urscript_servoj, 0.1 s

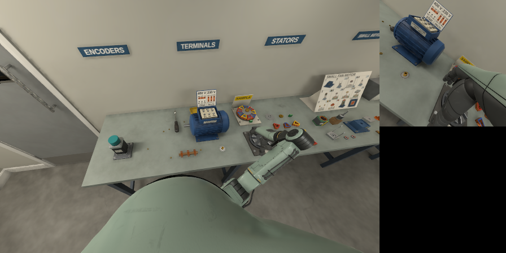R joints 67 29 96 35 -106 -52, 408 -473 141, 0 0 -100, 100 0 0, 115, tips 19 -13 148, 27 125 149, 5 126 150, -16 126 145. Torso joints 627. Base. Camera 104 -14 800, 60 -12 -79, -19 -98 0
servoj([1.1758, 0.5107, 1.6715, 0.6146, -1.8438, -0.9020])
rq_move(0)
set_thumb([0.019, -0.013, 0.148])
set_index([0.027, 0.125, 0.149])
set_middle([0.005, 0.126, 0.150])
set_ring([-0.016, 0.126, 0.145])
set_torso([0.627])
set_base([0.000, 0.000, 0.0000])

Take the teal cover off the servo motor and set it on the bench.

servoj([1.1760, 0.5211, 1.6827, 0.6182, -1.8608, -0.8894])
set_torso([0.609])
set_base([0.000, 0.000, 0.0001])
